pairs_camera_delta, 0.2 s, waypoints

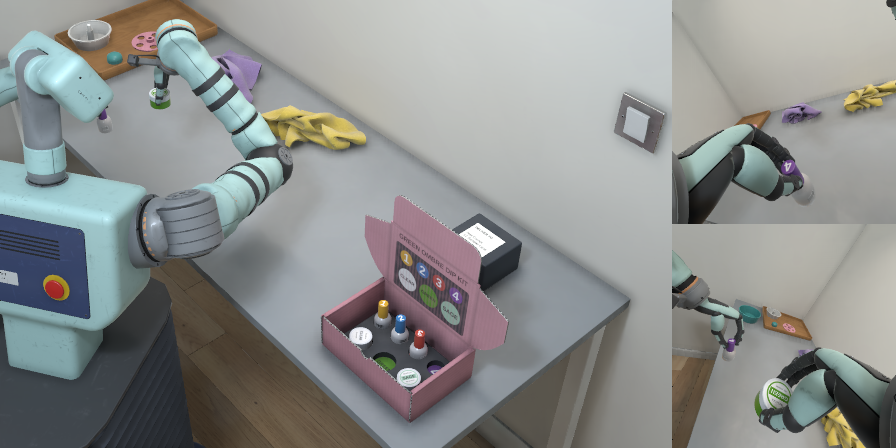R -365 -271 1875, -27 74 61, -10 -66 75, 36, tips 13 13 105, 18 62 105, 3 62 105. L -522 -257 2006, 41 66 63, -24 74 -63, 12, tips 13 -25 105, 18 -51 106, 3 -49 106. Base. Camera 2070, 0 -75 -67

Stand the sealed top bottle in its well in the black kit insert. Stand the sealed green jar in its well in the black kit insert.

R: position x=+2 y=+1 z=-2 rotation rx=+0.1 ry=-0.1 rz=+0.1 grip=-14 thumb thumb_x=+1 thumb_y=+18 thumb_z=-3 index index_x=-1 index_y=-11 index_z=-2 middle middle_x=+0 middle_y=-7 middle_z=-2 | L: position x=+1 y=+0 z=-2 rotation rx=+0.1 ry=+0.0 rz=+0.0 grip=-12 thumb thumb_x=+1 thumb_y=-12 thumb_z=-3 index index_x=-1 index_y=+8 index_z=-2 middle middle_x=+0 middle_y=+3 middle_z=-1 | base forward=-11 left=-15 turn_left=-1.4
